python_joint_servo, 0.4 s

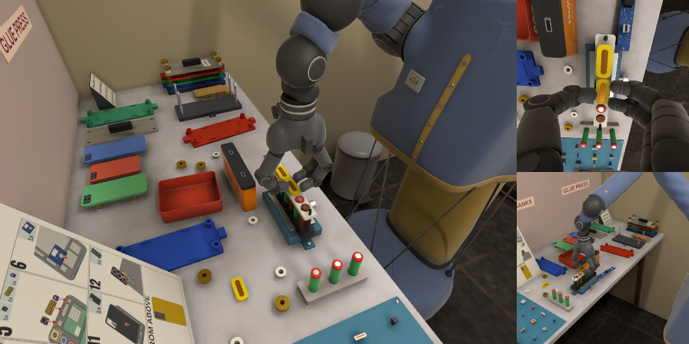R joints 132 7 -115 110 -57 33 14, 620 130 93, 0 0 -100, -100 1 0, 17, tips 0 -21 159, 15 19 160, -15 19 160. Torso joints 489. Camera 842 524 530, -26 -70 -66, -93 37 -2
arm.servo_j([2.305, 0.119, -2.001, 1.919, -1.003, 0.573, 0.245])
arm.gripper.move(0.017)
arm.move_thumb(0.000, -0.021, 0.159)
arm.move_index(0.015, 0.019, 0.160)
arm.move_middle(-0.015, 0.019, 0.160)
torso.move(0.489)

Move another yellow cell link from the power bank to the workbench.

arm.servo_j([2.305, 0.119, -2.001, 1.920, -1.003, 0.573, 0.246])
arm.gripper.move(0.001)
arm.move_thumb(0.000, -0.017, 0.157)
arm.move_index(0.015, 0.017, 0.159)
arm.move_middle(-0.015, 0.016, 0.159)
